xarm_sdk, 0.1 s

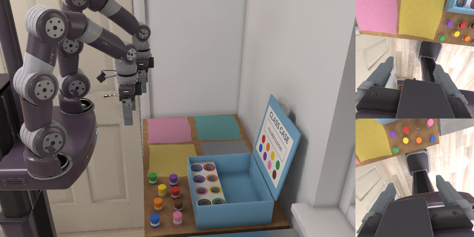R 287 22 394, 0 0 -100, 0 -100 0, 94. L 314 308 376, 0 0 -100, 0 -100 0, 94. Base. Camera 443 -1105 1009, 1 87 -49, 100 -1 -1
right.set_servo_cartesian([287.0, 22.0, 393.9, 179.8, 0.1, 0.0])
right.set_gripper_position(850)
left.set_servo_cartesian([313.7, 308.3, 375.9, 179.8, 0.1, 0.0])
left.set_gripper_position(850)
base.move(0.0, 0.0, 0.0)

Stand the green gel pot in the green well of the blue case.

right.set_servo_cartesian([286.6, 21.8, 394.0, 180.0, 0.1, 0.0])
left.set_servo_cartesian([313.3, 308.1, 376.0, 179.9, 0.1, 0.0])
base.move(19.4, 50.1, 1.6)
